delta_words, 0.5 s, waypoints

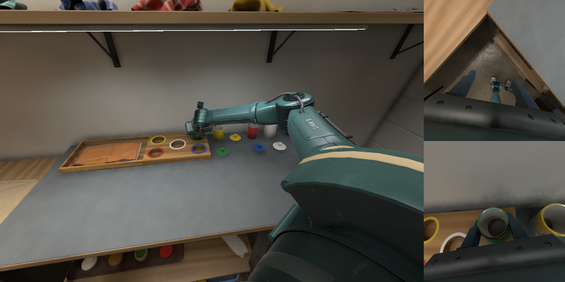R -74 431 671, -19 71 68, 96 -2 28, 53. L -437 345 41, -9 99 10, 74 0 67, 80. Base. Head -42 36. Camera 484, 0 59 81, 100 0 0

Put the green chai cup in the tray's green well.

R down 3 open 17 L right 0 B500500500
